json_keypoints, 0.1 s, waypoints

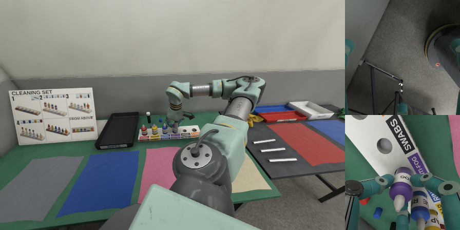R 224 -563 68, 5 -12 -99, 56 83 -7, 27, tips 0 -22 146, 18 10 146, -19 11 146. L 524 330 238, 0 0 -100, 0 -100 0, 142, tips 0 82 147, 71 -41 147, -71 -41 147. Base. Head -69 35. Camera 55 -83 518, 29 -76 -58, -93 -36 0
{"right": {"points": [217.5, -549.2, 187.4, 210.9, -582.7, 70.0, 237.2, -543.5, 66.8], "thumb": [0.0, -22.3, 146.2], "index": [18.5, 10.4, 146.4], "middle": [-18.6, 10.7, 146.1]}, "left": {"points": [523.9, 330.3, 358.4, 523.7, 249.3, 238.4, 523.7, 411.4, 238.4], "thumb": [0.0, 82.0, 146.6], "index": [71.1, -41.1, 146.5], "middle": [-71.1, -41.0, 146.5]}, "base": [0.0, 0.0, 0.000], "head": [-1.202, 0.620]}

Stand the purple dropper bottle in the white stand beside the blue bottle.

{"right": {"points": [217.5, -547.5, 181.7, 215.6, -576.4, 64.1, 233.7, -549.5, 61.7], "thumb": [0.0, -14.8, 143.6], "index": [9.0, 5.5, 141.5], "middle": [-10.4, 5.8, 142.5]}, "left": {"points": [523.7, 330.6, 358.4, 523.7, 249.4, 238.5, 523.7, 411.5, 238.4]}, "base": [-0.1, -0.1, 0.000], "head": [-1.201, 0.620]}
